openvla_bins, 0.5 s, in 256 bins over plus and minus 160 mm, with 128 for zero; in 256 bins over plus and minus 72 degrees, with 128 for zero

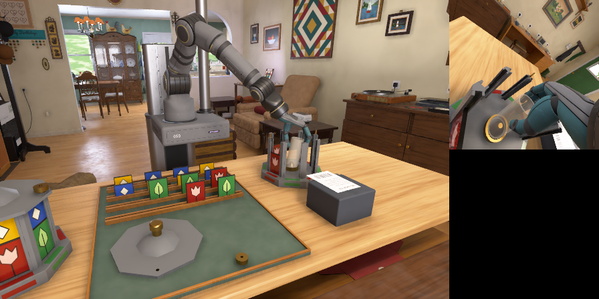R 238 -18 886, 7 95 31, 98 -1 -20, 35, tips 13 17 104, 18 66 105, 3 64 105. Base. Camera 381, -2 -95 -32

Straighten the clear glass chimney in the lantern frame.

125 130 128 129 130 124 65 128 128 128 128 128 128 128 128 128 128 128 128
